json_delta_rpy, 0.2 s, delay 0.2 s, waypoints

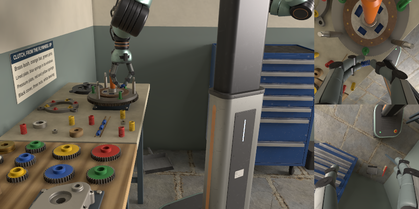R 301 -338 227, 0 0 -100, 0 100 0, 126, tips 0 -75 146, 12 74 147, -12 74 147. L 234 332 128, 0 3 -100, 8 -100 -3, 15, tips 0 16 144, 12 -12 145, -12 -19 146. Base. Camera -925 785 455, 83 -45 -32, -47 -88 1

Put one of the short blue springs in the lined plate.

{"right": {"position": {"x": 0.5, "y": 0.6, "z": -0.1}, "rotation": {"roll": 0.1, "pitch": 0.2, "yaw": 0.0}, "thumb": {"thumb_x": 0.0, "thumb_y": 0.1, "thumb_z": 0.0}, "index": {"index_x": 0.0, "index_y": -0.1, "index_z": 0.0}, "middle": {"middle_x": 0.0, "middle_y": -0.1, "middle_z": 0.0}}, "left": {"position": {"x": 69.9, "y": -51.8, "z": 31.4}, "rotation": {"roll": 0.0, "pitch": 0.0, "yaw": -26.6}, "grip": 0.01, "thumb": {"thumb_x": 0.0, "thumb_y": -4.5, "thumb_z": -1.5}, "index": {"index_x": 0.0, "index_y": 0.1, "index_z": 0.0}, "middle": {"middle_x": 0.0, "middle_y": 8.3, "middle_z": -2.6}}, "base": {"forward": -0.3, "left": -0.1, "turn_left": 0.0}}
